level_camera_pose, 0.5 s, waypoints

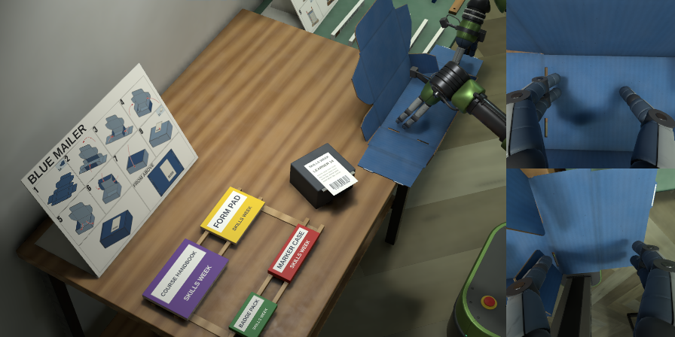R 584 1403 1576, 1 100 -1, 53 1 85, 118, tips 0 -67 146, 12 67 147, -12 67 147. L 427 1422 1407, -37 91 20, 56 5 83, 86, tips 0 52 146, 12 -51 147, -12 -51 147. Base. Camera 1444, 0 76 65, 100 0 0
R646851644501600499553501585118t500500500i500500500m500500500 L607855602463591520556505583086t500500500i500500500m500500500 B500500500

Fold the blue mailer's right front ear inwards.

R648851626534592483572486568120t500498500i500501499m500501499 L607859601463591518556506583070t500492500i500505500m500506500
